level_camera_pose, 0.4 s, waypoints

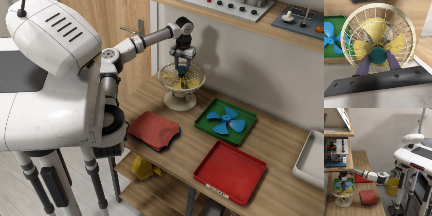R 102 841 1178, 1 100 0, -91 1 41, 46. Base. Camera 1059, 0 69 73, 100 0 0
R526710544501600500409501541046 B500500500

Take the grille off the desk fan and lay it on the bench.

R526701544501600500409501541036 B500500501
